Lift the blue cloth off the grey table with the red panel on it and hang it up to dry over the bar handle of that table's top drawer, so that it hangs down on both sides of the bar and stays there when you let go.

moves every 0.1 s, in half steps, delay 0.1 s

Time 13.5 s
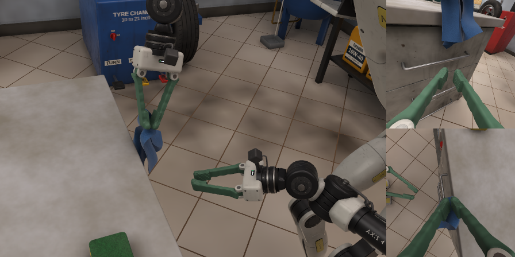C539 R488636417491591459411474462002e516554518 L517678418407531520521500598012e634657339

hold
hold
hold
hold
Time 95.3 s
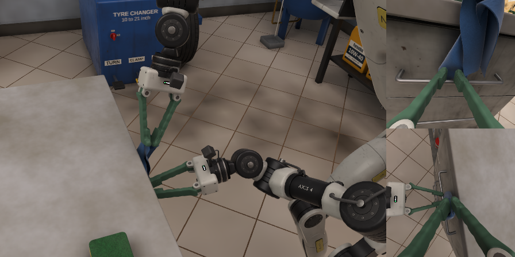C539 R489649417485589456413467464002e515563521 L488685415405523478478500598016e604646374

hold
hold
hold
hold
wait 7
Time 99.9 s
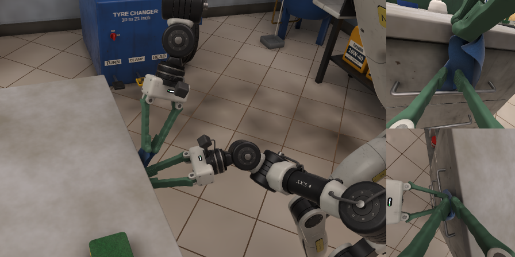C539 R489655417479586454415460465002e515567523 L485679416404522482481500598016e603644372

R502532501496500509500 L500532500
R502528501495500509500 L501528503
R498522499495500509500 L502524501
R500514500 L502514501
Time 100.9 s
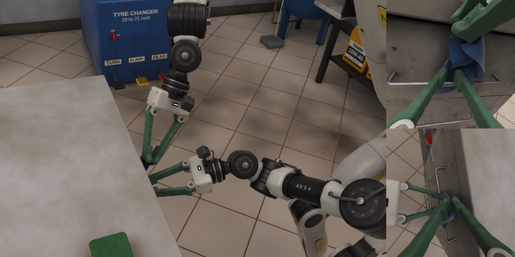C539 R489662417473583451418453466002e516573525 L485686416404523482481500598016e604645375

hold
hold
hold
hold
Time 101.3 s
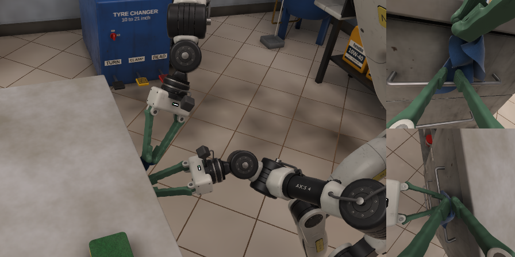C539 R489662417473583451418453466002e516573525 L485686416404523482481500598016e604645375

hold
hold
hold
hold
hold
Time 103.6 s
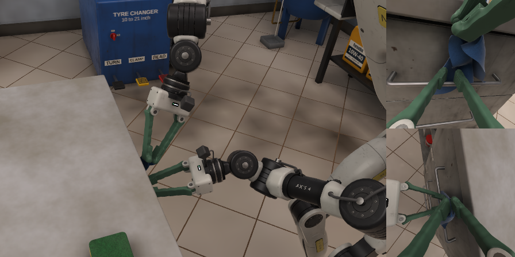C539 R489662417473583451418453466002e516573525 L485686416404523482481500598016e604645375

hold
hold
R500504500 L506502502
R500508500 L514502503500502500503
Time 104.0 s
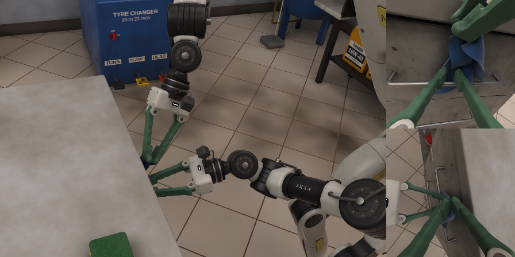C539 R489662417473583451418453466002e516573525 L485686416404523482481500598016e604645375

R500516500499500502500 L530504505500504500500e507510475
R498522499499500504500 L547508505500508500510e512516462
R496528499497500507500 L565516504500512500500
R494532498496500509500 L577524495499516502510
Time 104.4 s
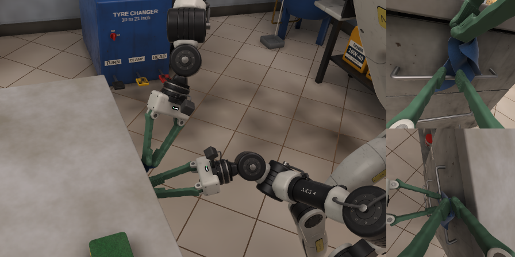C539 R489666417471582451419452466002e516576526 L493687418404523486486500599026e608649367

R494536498496500511500e502522501 L577532483499520504500
R494536498495500513500e503526503 L573536472500522504512
R497532497495500513500 L558532466501518503500
R498528499496500511500 L544526470499514502507
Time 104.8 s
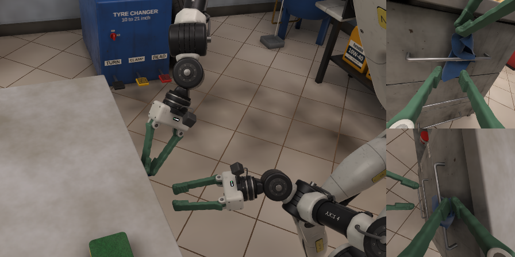C539 R488673416465578448423444468002e516582526 L509694414402521500500500600045e616652350

R497518501495500507500 L525516480
R497510501498500506500 L512508485
R500504500
hold
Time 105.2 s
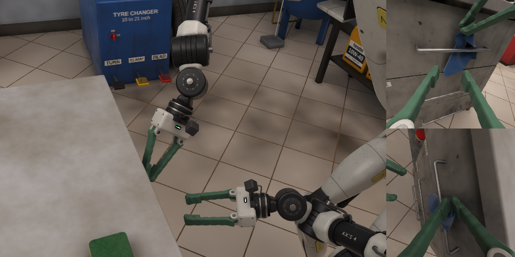C539 R487677416461575447426440469002e517585527 L514697410402521504504500600050e619652345

hold
hold
hold
hold
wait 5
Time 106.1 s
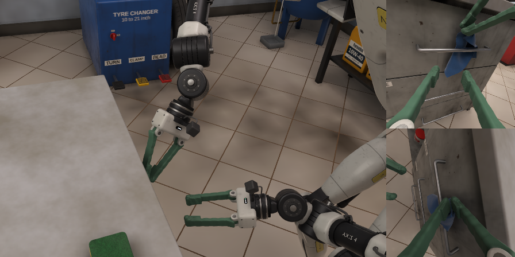C539 R487677416461575447426440469002e517585527 L514697410402521504504500600050e619652345

hold
hold
hold
hold
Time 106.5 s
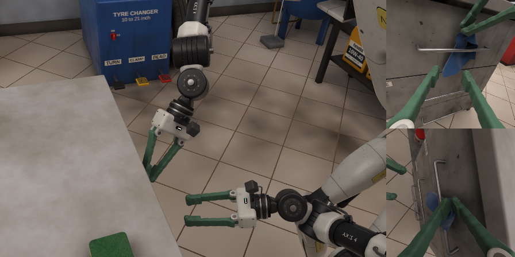C539 R487677416461575447426440469002e517585527 L514697410402521504504500600050e619652345

hold
hold
hold
hold
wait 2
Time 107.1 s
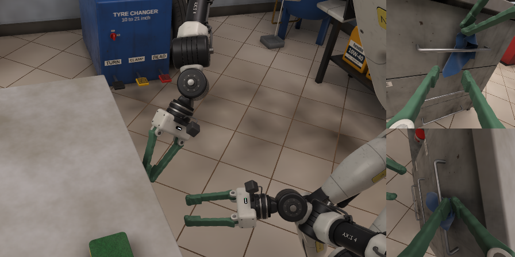C539 R487677416461575447426440469002e517585527 L514697410402521504504500600050e619652345

hold
hold
hold
hold
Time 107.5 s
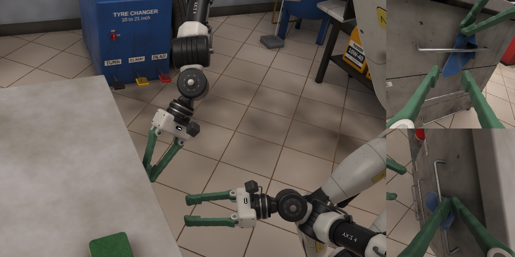C539 R487677416461575447426440469002e517585527 L514697410402521504504500600050e619652345

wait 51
R500502500
R504510501496500505500
R511518504494500510500
R526526510493500519500
R537534514491500524500
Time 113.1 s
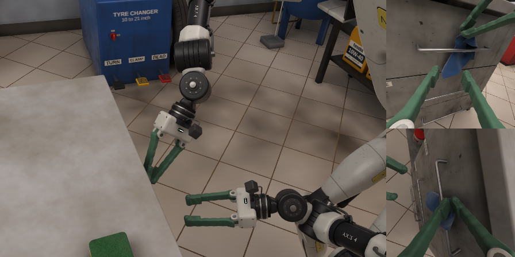C539 R489679417457572445430435471002e518590529 L514697410402521504504500600050e619652345

R538540517489500524500
R533544515490500520500
R524546511492500516500e516552498
R515546506492500514500e503530471
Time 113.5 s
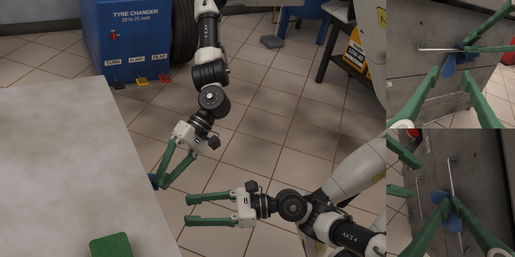C539 R497688420448561441440424475002e522602532 L514697410402521504504500600050e619652345

R506546502495500513500e488510446
R496544499496500511500e486506437
R493534497497500507500e492510454
Re498506478 L500500500
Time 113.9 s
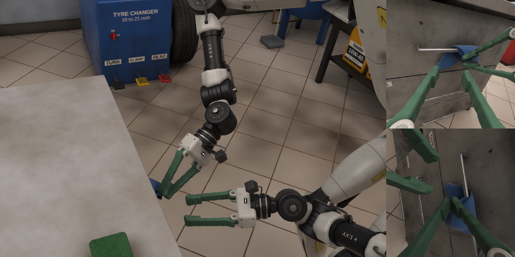C539 R497698420443555439447419477002e521604522 L514697410402521504504500600050e619652345

R500504500
hold
hold
hold
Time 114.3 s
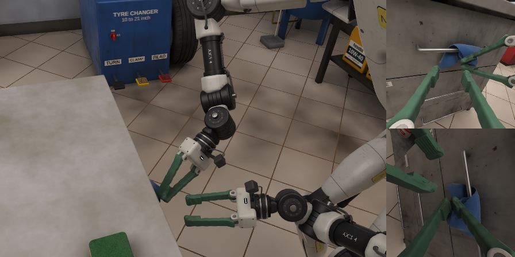C539 R497699420443554438447418478002e521604521 L514697410402521504504500600050e619652345

L500500500
hold
hold
hold
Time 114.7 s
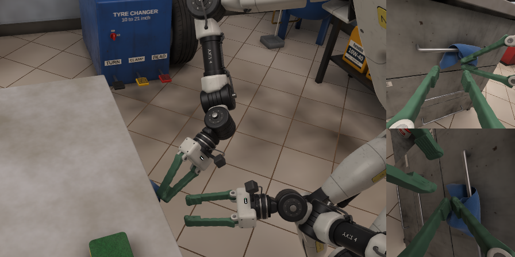C539 R497699420443554438447418478002e521604521 L514697410402521504504500600050e619652345

hold
hold
hold
hold
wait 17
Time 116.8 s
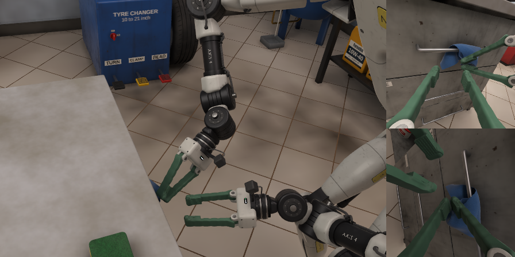C539 R497699420443554438447418478002e521604521 L514697410402521504504500600050e619652345

hold
hold
hold
hold
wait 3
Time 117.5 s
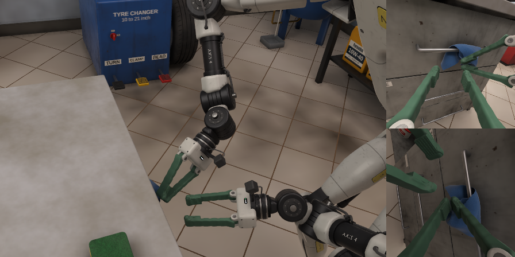C539 R497699420443554439447418478002e521604521 L514697410402521504504500600050e619652345

hold
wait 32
R500500500500500500520
hold
hold
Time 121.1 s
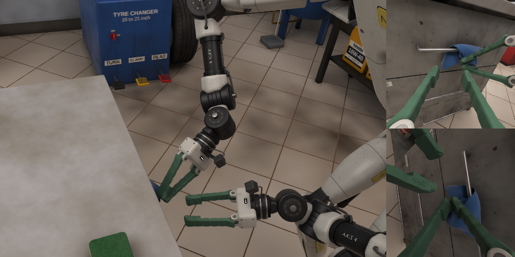C539 R497699420443554439447418478006e521604521 L514697410402521504504500600050e619652345

hold
hold
hold
R500500500500500500510
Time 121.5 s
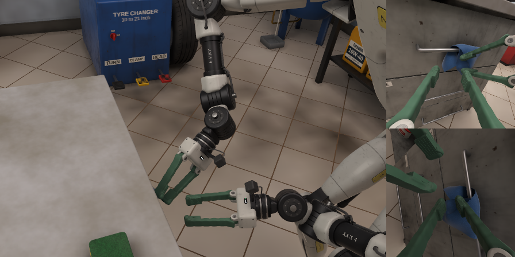C539 R497699420443554438447418478022e521604521 L514697410402521504504500600050e619652345

R509498505
R521496517501500496511e499492508
R529496524502502494500e498486516
R529492526503502493505e498484521
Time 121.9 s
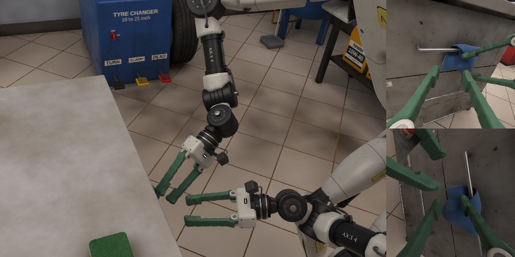C539 R501698423443556439445419477041e520602523 L514697410402521504504500600050e619652345

R537490531505500487500e499474532
R545484539507500481504e503466548
R551482545508500479500e508464559
R553480546509500478500e515470568
